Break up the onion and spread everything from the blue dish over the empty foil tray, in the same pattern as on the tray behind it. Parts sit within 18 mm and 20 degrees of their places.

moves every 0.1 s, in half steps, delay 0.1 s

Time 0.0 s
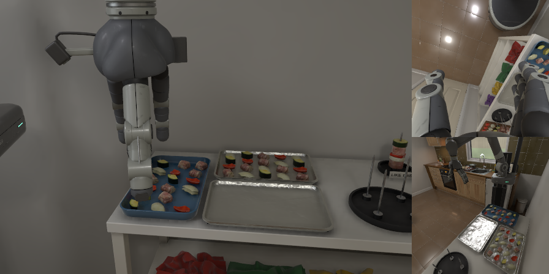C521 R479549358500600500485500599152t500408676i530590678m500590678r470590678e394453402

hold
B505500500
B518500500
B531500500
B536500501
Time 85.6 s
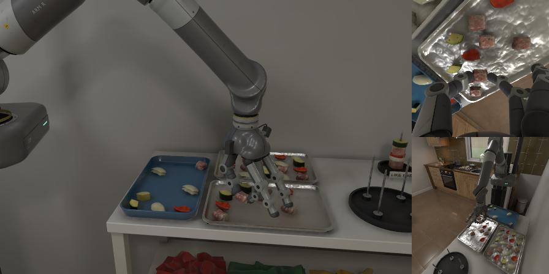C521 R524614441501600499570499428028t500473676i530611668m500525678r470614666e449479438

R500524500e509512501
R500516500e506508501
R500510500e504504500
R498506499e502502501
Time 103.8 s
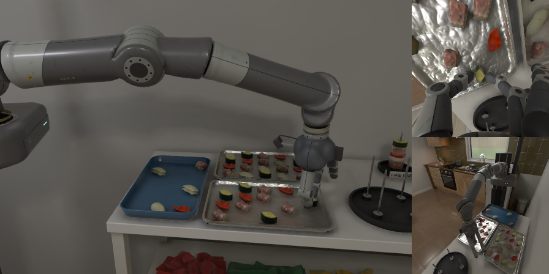C521 R568617446507599511552487585026t500473676i530611668m500523678r470614665e468526430

R500488500i500511491r500509494
R500476500i500509492r500507494
R500468500i500505496
R497464498i500503497r500503497
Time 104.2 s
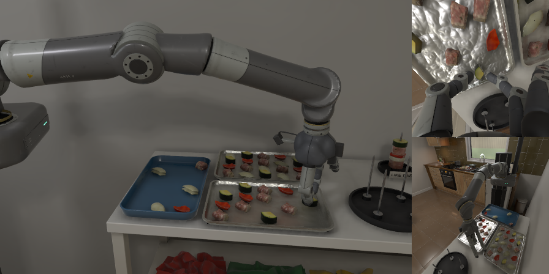C521 R568613446507599511552487585028t500474676i530618663m500524678r470620661e467523430

R479472497499496502500i500503497r500503497
R458482497499492502500i500505496r500503497
R441486498499488502500i500505496r500503497
R429488496499488502500r500503497e468416459
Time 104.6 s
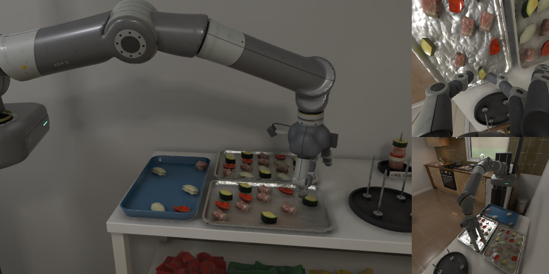C521 R560608445505599510547489587028t500474676i530620661m500524678r470618663e463508424

R424492495499486502500i500505496r500503497e466424459
R415494495496484502500e463428465
R399494495496482502500r500503497e455422467
R386496494498480503500i500503497e447420472
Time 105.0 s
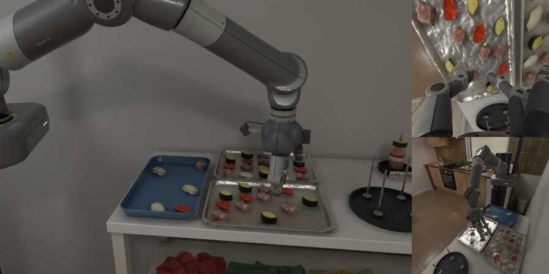C521 R541607444504600508536491593028t500474676i530623659m500524678r470616664e454491416

R375496492498478503500r500505496e443422474
R369500491496476502500r500506495
R364502491496476502500
R363504493495476504500r500505496
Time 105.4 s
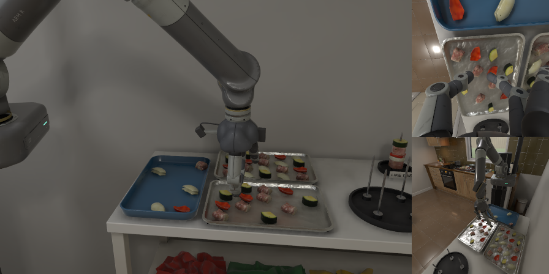C521 R512607442503600506519493598028t500474676i530623659m500524678r470618663e440473411

R363508493495476504500r500505496
R371512492498476503500r500505496
R405514493498482503500r500503497
R442512496498490503500
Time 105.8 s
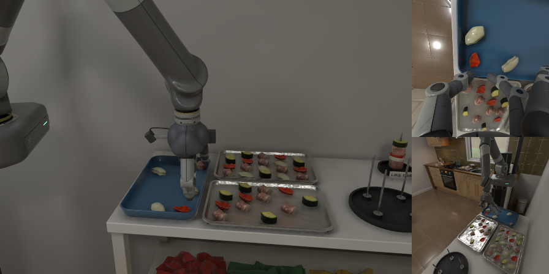C521 R486609441501600504503496600028t500474676i530622659m500524678r470623659e429463412

R475508499r500502498
R494504499
hold
hold
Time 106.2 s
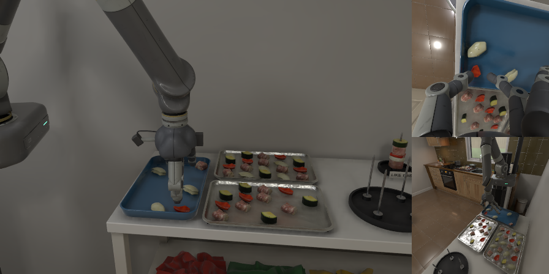C521 R482610441500600504501496600028t500474676i530622659m500524678r470624657e428462412

R502514501t500496500m500504500
R502526501t500493500m500507500
R500530500
R500524500
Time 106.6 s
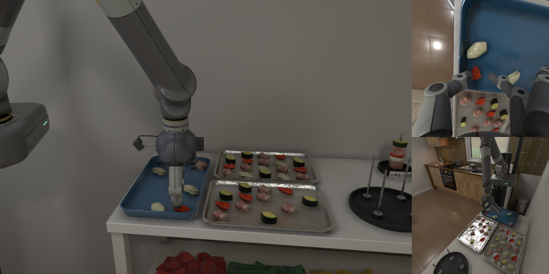C521 R483614441499600504501496600038t500469676i530622659m500530678r470625657e432465412

R499518502
R500514500
hold
R500502500
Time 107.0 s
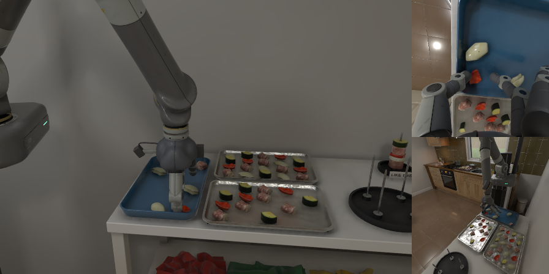C521 R482617441500600504501496600041t500467676i530622659m500531679r470625657e434466412

hold
hold
R502500504
R503500506
R507500511
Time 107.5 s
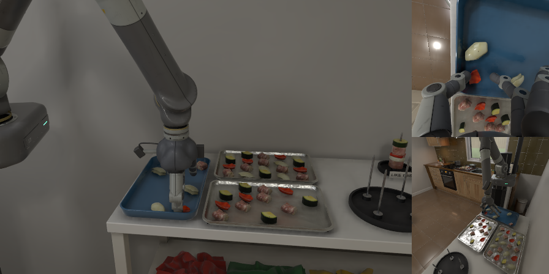C521 R483618442500600504501496600041t500467676i530622659m500531679r470625657e434467413

R510500515
R509500517
R507500516
R506498513
